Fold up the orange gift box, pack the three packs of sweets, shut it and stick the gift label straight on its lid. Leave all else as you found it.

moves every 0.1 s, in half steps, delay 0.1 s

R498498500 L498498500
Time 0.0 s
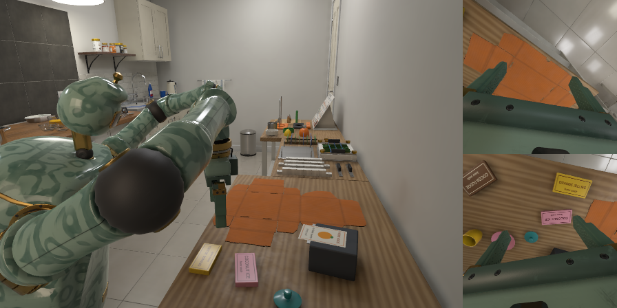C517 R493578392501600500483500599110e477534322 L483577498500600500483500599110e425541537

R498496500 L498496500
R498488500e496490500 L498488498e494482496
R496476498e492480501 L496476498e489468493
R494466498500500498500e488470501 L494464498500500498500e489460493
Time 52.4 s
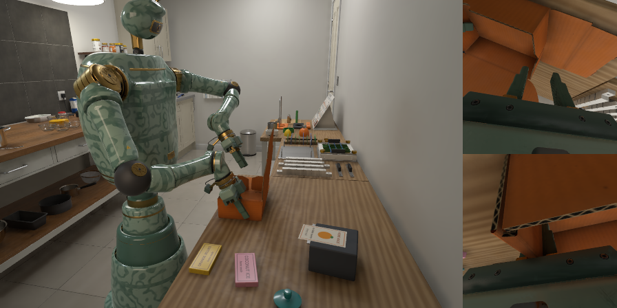C517 R512625472549587492520498598009e436569424 L512601540551580468527521594040e497529623

R498512498510502497500 L469512597511494481500e443514568
R498510498510502497500 L464522587510490469500e438544555
R498510500510502495500 L461532575509488461500e436570535
R500510500510500497500 L464542561509488457500e439582518
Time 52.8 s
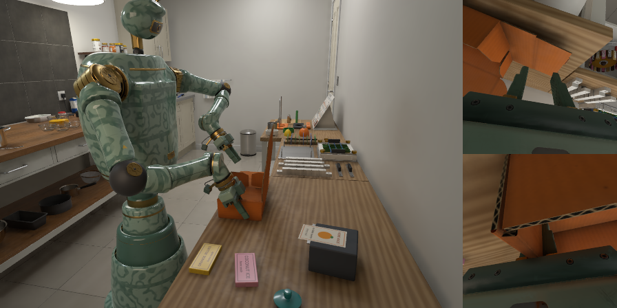C517 R512625472550587498520490597009e434568421 L505603561563574476525511596040e485532638

R500510500506500498500 L477554540505492462500e452580500
L491564521500496468500e463570489
L510564505496498476500
L524554496497500482500
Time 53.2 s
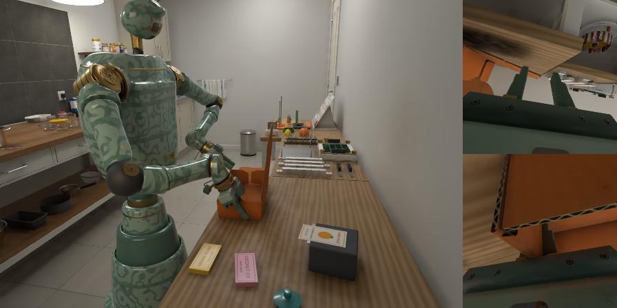C517 R512625472551586502520486597009e433568420 L500615570582554482521500598040e474548639

L543534491499500490500
L561516487
L565504485498500502500e529486484
L557496484496500504500e529480488
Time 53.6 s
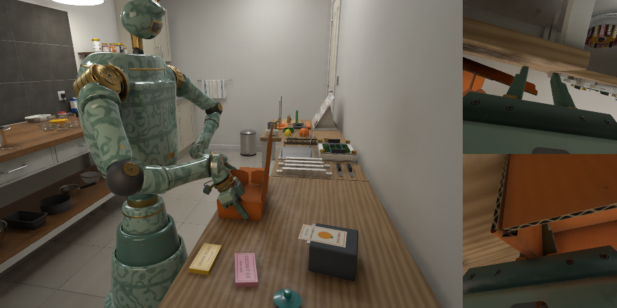C517 R512625472551586502520486597009e433568420 L509623569587547482521500598040e475554635

R500510500496500500500 L531474482491502511500e518470505
R498512500492500501500 L502454478483502519500e508462522
R498512500490500501500 L487448465478502526500e510460521
R498512500488500501500 L485452453478504530500e513464511
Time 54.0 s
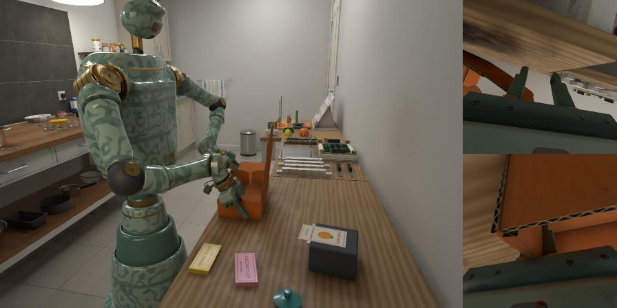C517 R512625472551586501521487597009e433568421 L516619566584550479521506598040e479547635

R498512500488500501500 L482462451480506532500e515466507
R500512500488498501500 L483470455482508531500e514466503
R500512500488498501500 L487476455484510531500
R500512500488498501500 L493476454486510531500
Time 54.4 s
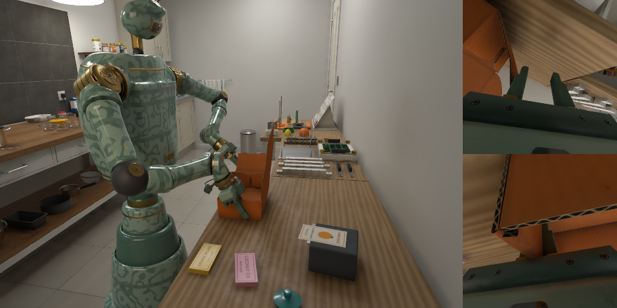C517 R512625472550587494521494598009e435569423 L512609555568565466520528594040e482540637

R500512498492500501500 L510472451488510529500
L530466448492510525500
L540466445493508521500
L542470445491508519500e541458463
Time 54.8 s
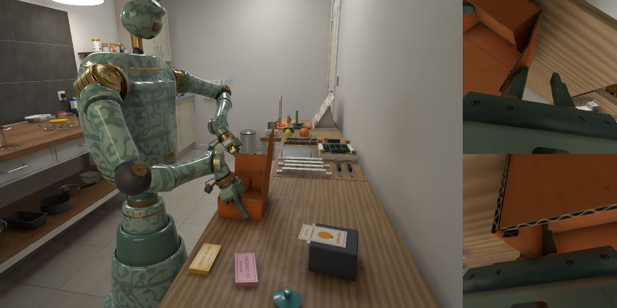C517 R512625472549587490521499598009e436569425 L514603545551574456520540589040e488533634

L540486445485506515500e532476468
L534506449479504512500
L523524458477502510500
L511536465480500505500
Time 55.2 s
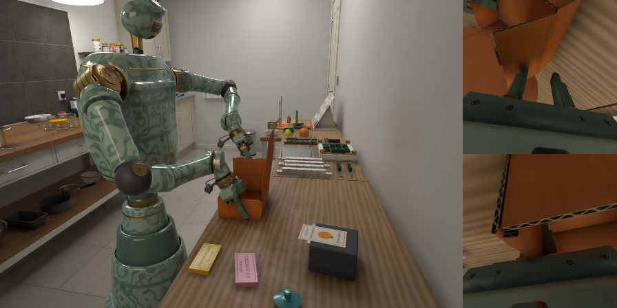C517 R512625472549587490521500598009e436569425 L522600533540574446518552584040e494528628

R498512500 L502544470
L498546474506498498500
L497540482526500494500
L497532492541500491500e539488433
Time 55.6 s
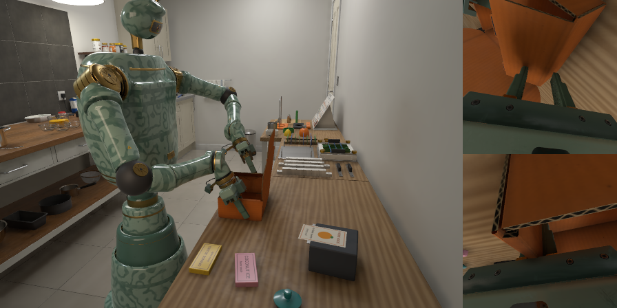C517 R512625472548587488522501598009e437570426 L523608526538570440517558579040e495537623

L500528496549500490500e540486421
L500528496551500488500e536490413
L500528502551500488500
L500528506549500490497
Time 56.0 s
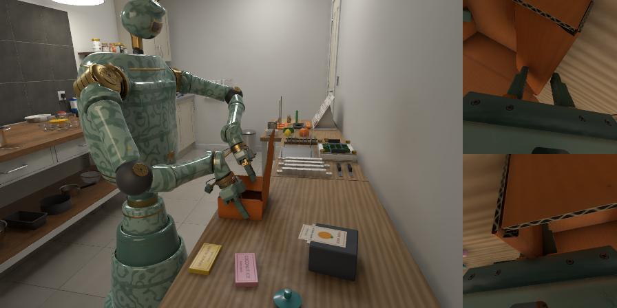C517 R512625472548587488522501598009e437570426 L523614525544583465520529594040e502535608

L501528510538500493500
L501526512524500496500
L501526512514500505500
L500526506509500515500
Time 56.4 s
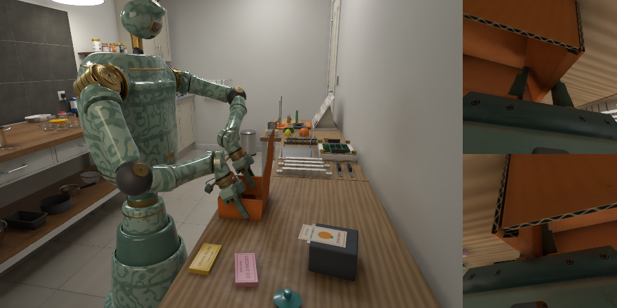C517 R512625472548587488522501598009e437570426 L524619526549587488521502598038e505536595

L500526502508500522500
L502522500506500524503e505490486
L502514500503500516500
L502506502
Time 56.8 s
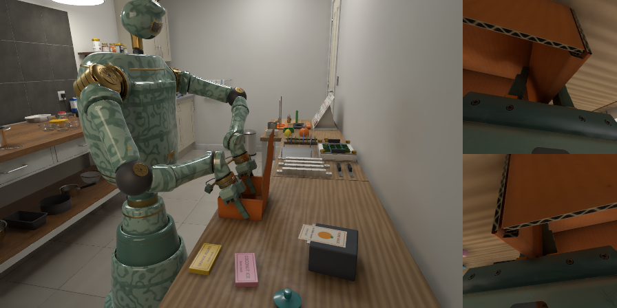C517 R512625472548587488521501598009e437570426 L523624527536593492521500598039e505535592

hold
hold
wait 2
L500500504500500500460
L502500506
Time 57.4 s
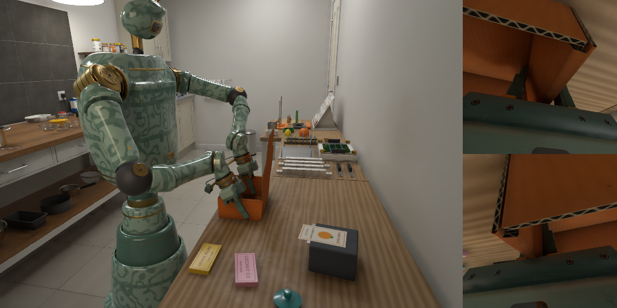C517 R512625472549587489521501598009e437570425 L524625527533594492521500598041e506535592

L502502506502500500500
hold
L500502496
hold
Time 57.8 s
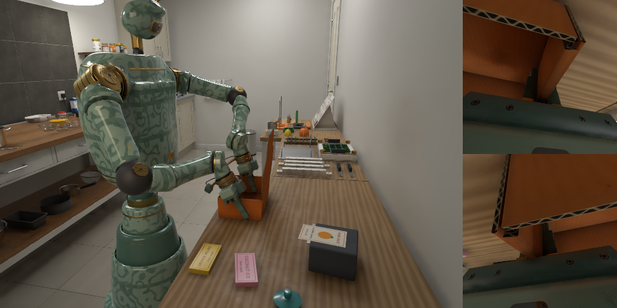C517 R512625472548587489521501598009e437570426 L524624528534594494521499598009e506534592

hold
hold
L500502496495500490508
L502502496493500482500
L504504498492500475500
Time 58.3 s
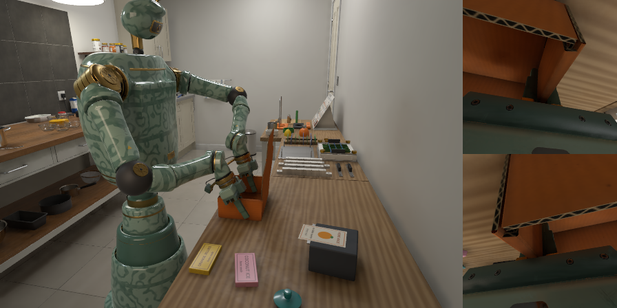C517 R512625472548587489521501598009e437570426 L524624528537593493521499598010e506534592

L502504498492500477508
L500504500493500484500
hold
hold
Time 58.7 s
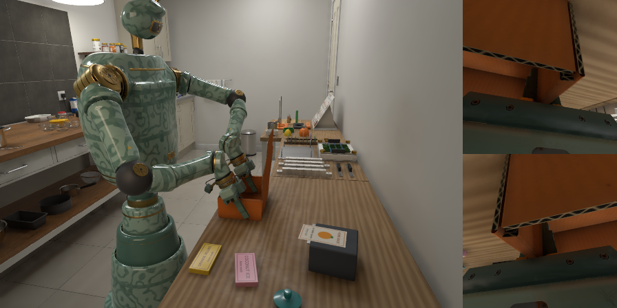C517 R512625472548587489521501598009e437570425 L525624528548587491520499598010e504538594

hold
L498508498
L498512500
L498514500
L498518500
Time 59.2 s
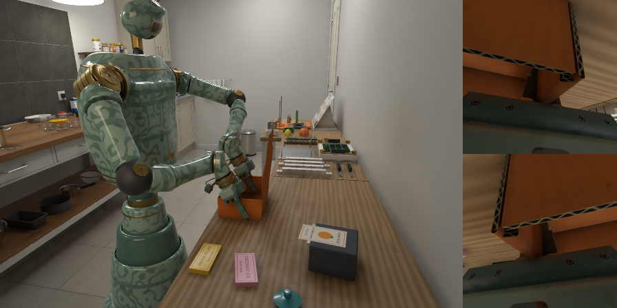C517 R512625472548587489521501598009e437570425 L525624528548587490520499598010e504538594

hold
hold
hold
R502500500500500500500 L502500500500500500500
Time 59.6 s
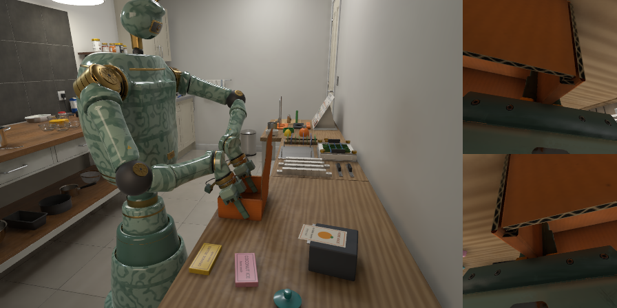C517 R512625472548587489521501598009e437570426 L525625528548587491520499598010e504538594

hold
hold
hold
R498502500500500500540 L500500498500500498540
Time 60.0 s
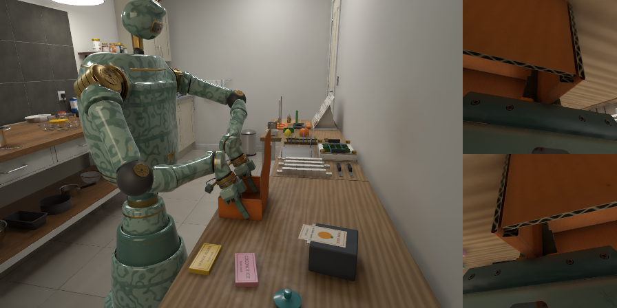C517 R512625472548587489521501598009e437570426 L525625528548587491521499598010e504538594

R498502500500500500540 L500500498500500498540
R498502500500500500540 L500502500498500500540
R498502500500500500526 L500502500498500500528
L500502500
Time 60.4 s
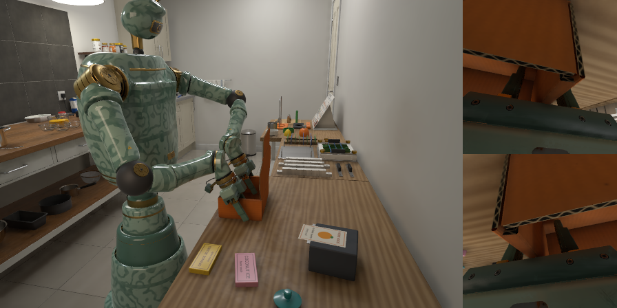C517 R512625472548587489521501598050e437570426 L525624528548587491521499598053e504538594

hold
hold
R488486501502500500500 L488486503
R472464502502500502500 L474466506500500500500
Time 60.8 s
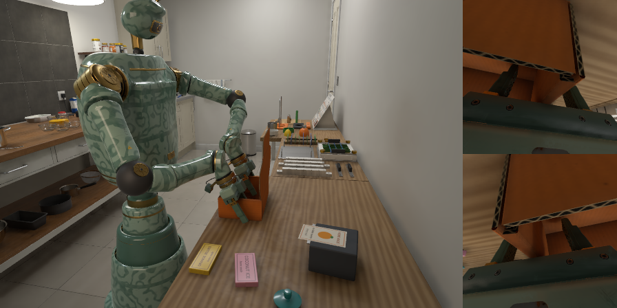C517 R512624472548587489521501598073e437570426 L525624528548587490521500598073e504538594

R464442503500500504500 L466446506500500504500
R464434505500500506500 L464434507500500506500e509458513
R466428498503500516500 L467428512503500514500e511444517
R463424491506500526500 L471424520506500524500e510434523
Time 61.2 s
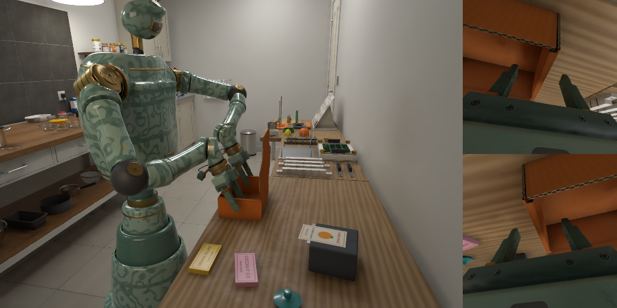C517 R505612473544589491521500598073e435568422 L517612530545589490521500598073e505533598

R462424479507494536500 L481426538508500531500
R463430467505486542500 L488432553511502537500
R470450450503470538500 L502450576509502537500
R479478431500450530500 L519472599508500533500
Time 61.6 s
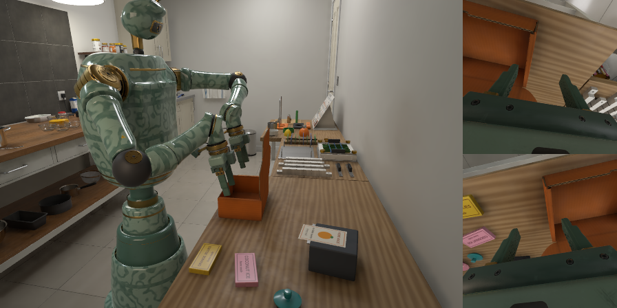C517 R497597468521598497513500599073e440559416 L514597539522597495522500598073e506518606

R496494420497438520500 L530490614506500530500
R512498415497434514500 L533498620506500526500
R522500412497432510500 L524500586505500518500
R525500410497432508500 L511500537
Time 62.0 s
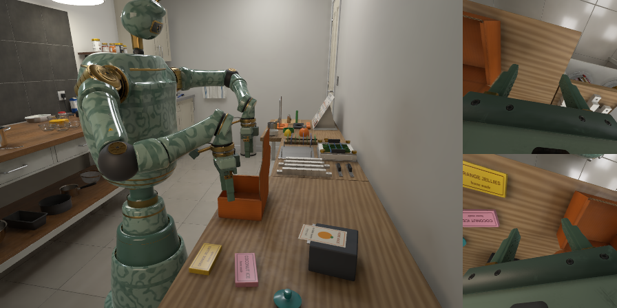C517 R497595450506600501468501595073e436552408 L519595563502600499521501598073e498514625

R525502408498432504500e492498495
R524502410500432502500e490504499 L500500500
R524506414504434498500
R524506416510434493500
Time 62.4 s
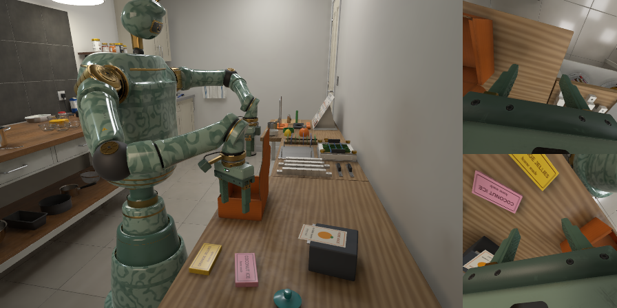C517 R502596431501600504426498568073e434551407 L520595564500600500521500598073e496514627

R524508414515434491500
R524510412517434491500
R526510414517434491500
R524508416517436491500
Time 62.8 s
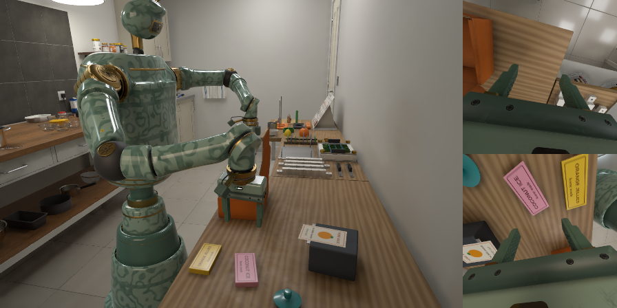C517 R507598412501599517403497524073e434552407 L520595565500600500521500598073e496514627

R516506443512454493500
R506504475504480496500
R502500496
hold
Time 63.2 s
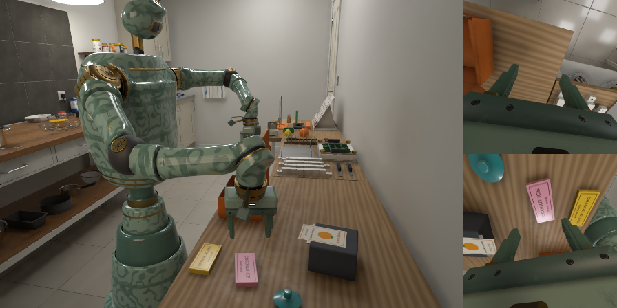C517 R510599402499597525400500497073e441549410 L520595565500600500521500598073e496514627

hold
hold
hold
R496498502
hold
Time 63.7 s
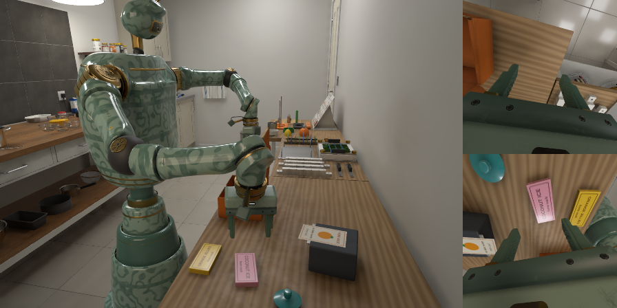C517 R510599402499597524400500498073e441549410 L520595565500600500521500598073e496514627

hold
hold
R496534502
R490568505
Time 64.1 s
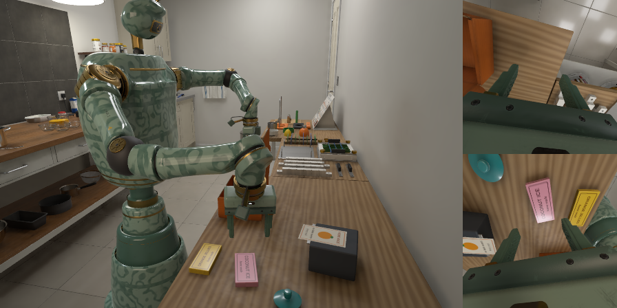C517 R510599402499597524400500498073e441550409 L520595565500600500521500598073e496514627

R488582507
R490578505
R494568504
R496554502
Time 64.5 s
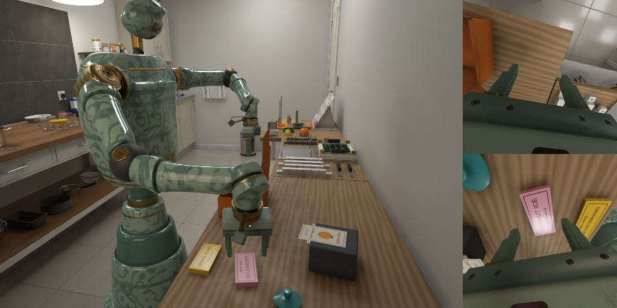C517 R508615403499597525400500498073e440555413 L520595565500600500521500598073e496514627

R498544500
R498536500
R500522500
hold
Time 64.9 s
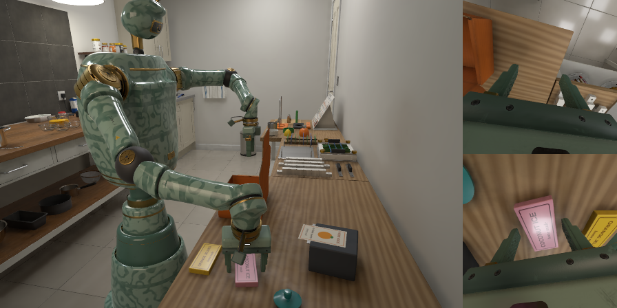C517 R508625404499597525400500497073e442558417 L520595565500600500521500598073e496514627

hold
hold
R498498500
hold
R498498500500502500497
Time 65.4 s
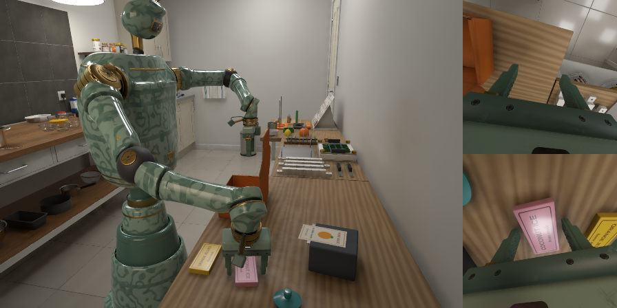C517 R508626404499597524400500497073e442558417 L520595565500600500521500598073e496514627

hold
R500500500500500500497
hold
R500498500500500500497
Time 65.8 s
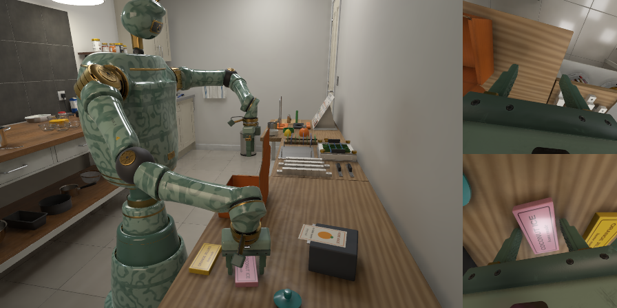C517 R507626404499597524400500498067e442558417 L520595565500600500521500598073e496514627

hold
R500498500500500500497
hold
R498500500500500500497
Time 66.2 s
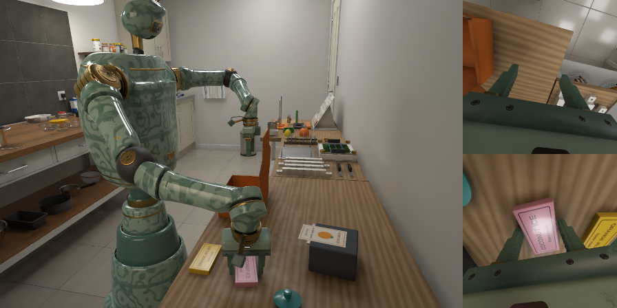C517 R508626404499597524400500498061e442558417 L520595565500600500521500598073e496514627

R498500500
R500498500500500498497
R500498500
R498500500500500500497
